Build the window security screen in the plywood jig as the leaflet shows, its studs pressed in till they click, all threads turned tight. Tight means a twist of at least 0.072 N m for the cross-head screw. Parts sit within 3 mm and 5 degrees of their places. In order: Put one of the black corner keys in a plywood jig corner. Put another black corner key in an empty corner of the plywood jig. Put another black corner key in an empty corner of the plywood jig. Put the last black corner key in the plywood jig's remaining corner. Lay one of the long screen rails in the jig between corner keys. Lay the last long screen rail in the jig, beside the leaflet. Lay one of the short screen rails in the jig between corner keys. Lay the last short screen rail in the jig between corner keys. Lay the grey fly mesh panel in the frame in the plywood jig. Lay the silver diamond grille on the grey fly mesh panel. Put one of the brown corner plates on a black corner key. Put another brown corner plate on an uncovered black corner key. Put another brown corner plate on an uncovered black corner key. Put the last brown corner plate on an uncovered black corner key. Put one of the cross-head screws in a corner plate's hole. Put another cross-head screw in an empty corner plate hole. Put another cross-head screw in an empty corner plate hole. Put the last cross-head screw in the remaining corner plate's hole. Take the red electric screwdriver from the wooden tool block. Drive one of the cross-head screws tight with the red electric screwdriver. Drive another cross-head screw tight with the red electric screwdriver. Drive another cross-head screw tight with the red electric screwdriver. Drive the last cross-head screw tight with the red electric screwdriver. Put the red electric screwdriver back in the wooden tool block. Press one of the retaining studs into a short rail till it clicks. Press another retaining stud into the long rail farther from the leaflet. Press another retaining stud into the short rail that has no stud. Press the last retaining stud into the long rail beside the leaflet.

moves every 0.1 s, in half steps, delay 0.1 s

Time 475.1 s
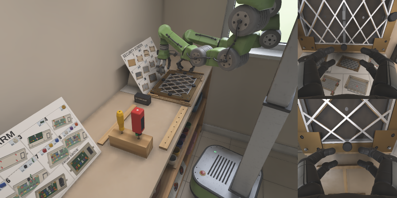C534 R569653574499600500410499544060t518462639i518538640m482538640r482462640e636593533 L526639539499600501456501410066t519541644i518460643m482460643r482542644e571593478

R535420476i500505505m500505505r500495505e522492486 L540484446t500501501e518502475
R546434470t500498501i500503502r500497502e532498482 L529490460t500501500
R549452469t500497500m500502501e533502480 L517496477t500502500
R539468476t500500499e524504485 L507498490
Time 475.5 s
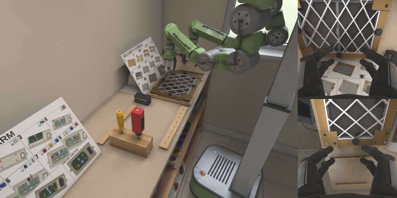C534 R578638568499600501410499544070t518457645i518543645m482543645r482457645e643592529 L532636531500600501456500410070t519542645i518457645m482457645r482543646e577595471

R526482485e514504493
Rt500501500
hold
hold
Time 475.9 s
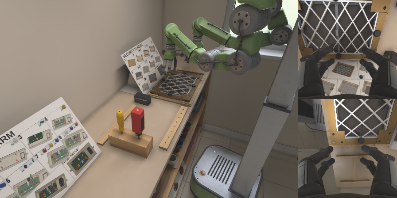C534 R581636567500600500410499544070t518457645i518543645m482543645r482457645e645593528 L532636531500600500456500410070t519543645i518457645m482457645r482543646e576595471

hold
hold
hold
R503500497 L503498499
